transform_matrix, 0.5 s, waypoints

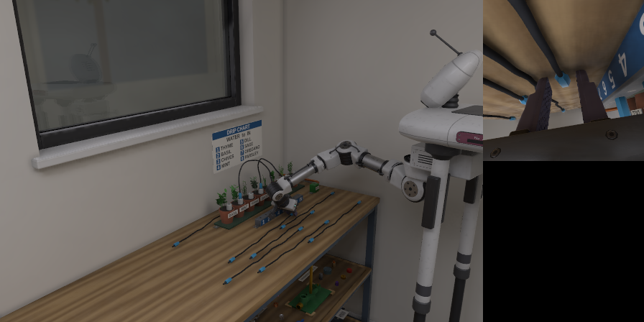R 792 108 877, 20 -68 -71, 96 28 1, 29. Base. Camera -434 1386 1660, 75 -60 -28, -63 -77 -3
matrix: -0.190 0.961 0.200 0.792 0.684 0.276 -0.676 0.108 -0.704 0.008 -0.710 0.877; gripper: 0.029
base: 0.000 0.000 0.000

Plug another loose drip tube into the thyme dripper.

matrix: -0.189 0.961 0.202 0.792 0.683 0.277 -0.676 0.107 -0.705 0.010 -0.709 0.873; gripper: 0.000
base: 0.000 0.000 -0.001
